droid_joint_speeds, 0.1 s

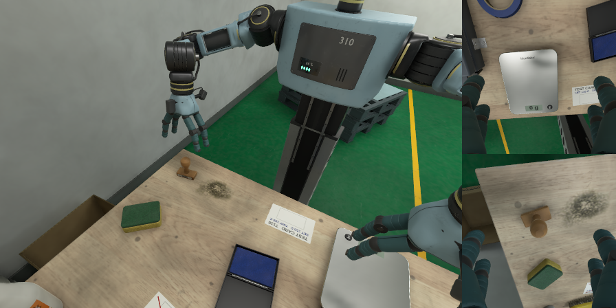R joints 45 60 -42 118 -108 94 136, 455 -248 1043, 16 10 -98, -1 99 10, 112, tips 19 -66 131, 19 66 131, -19 66 131, -19 -66 131. L joints 93 46 -81 76 -91 101 -60, 556 289 1130, 0 0 -100, 0 -100 0, 112, tips 19 66 131, 19 -66 131, -19 -66 131, -19 66 131. Torso joints 793. Camera 810 148 1450, -63 -41 -67, -58 81 5

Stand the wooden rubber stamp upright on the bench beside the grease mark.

done
